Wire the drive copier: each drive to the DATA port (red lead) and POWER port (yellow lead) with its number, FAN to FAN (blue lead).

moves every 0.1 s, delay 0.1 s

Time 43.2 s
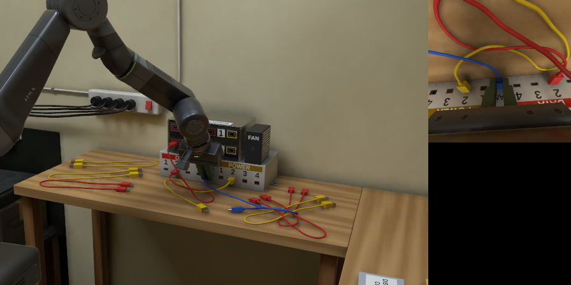C516 R498615579519584551407500536011e427500520

R499499499498500500500
R499499498
R498499498499500500510
hold
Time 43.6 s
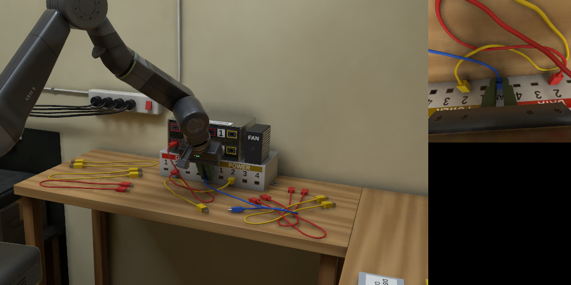C516 R498615579519585549407500536011e427500520

hold
hold
hold
hold
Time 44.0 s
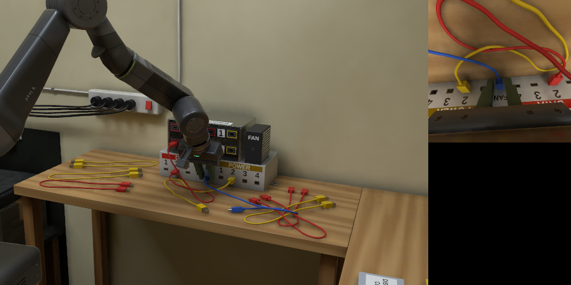C516 R498615578519585549407500536021e427500520

hold
R499489492500498500500
R501479484500495500506
R511475474501487500500
R523479468501478500500
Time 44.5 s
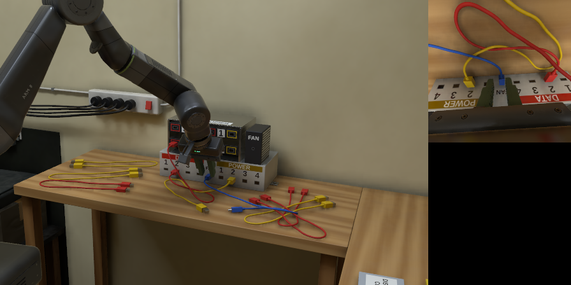C516 R498610574516585550405500531021e426497516

R532486468500472500500
R536493472500470500500
R538498475500469500500
R538500475500469500500
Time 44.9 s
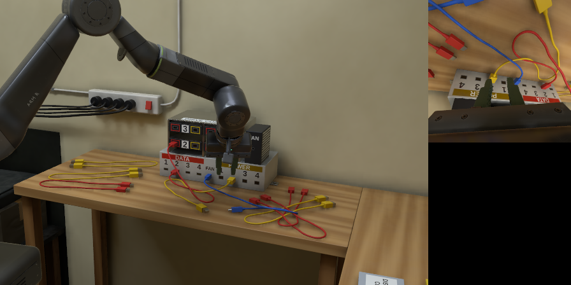C516 R512605560495585553400500490027e437502508

R536503477500471500500
R532507479500474500500
R522513484501480500500
R513516489501488500500
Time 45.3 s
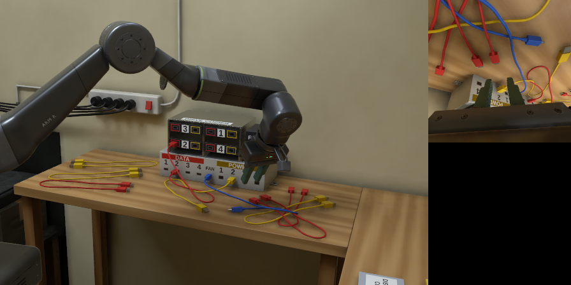C516 R526608550474585546413500451027e454520507

R505511495500495500500
hold
hold
hold
